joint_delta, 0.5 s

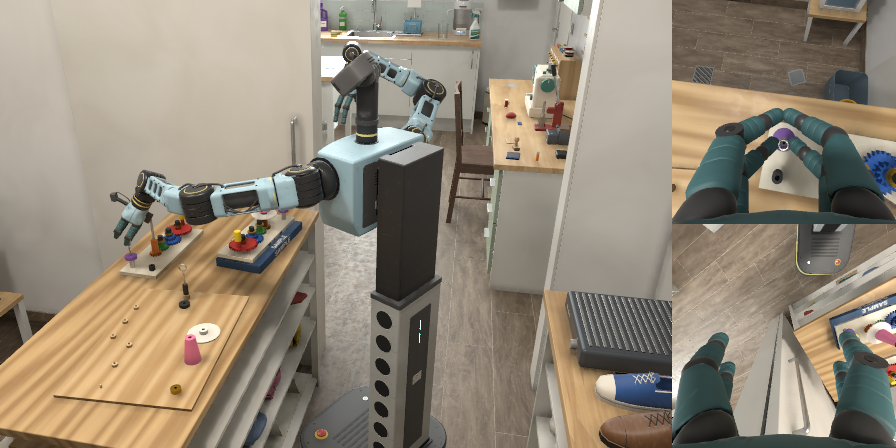R joints 138 67 -103 102 -65 116 129, 392 -330 396, 0 0 -100, 0 100 0, 112, tips 19 -66 131, 19 66 131, -19 66 131, -19 -66 131. L joints 78 52 -83 66 -123 65 -33, 653 464 126, 43 32 -85, 60 -80 0, 0, tips 19 6 131, 19 -7 131, -19 -13 132, -19 12 131. Torso joints 753. Base. Camera -975 1264 979, 61 -67 -43, -74 -67 -1

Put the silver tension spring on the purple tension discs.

L468485492474489459511500t500498499i500504498m500507498r500494498 B500500500
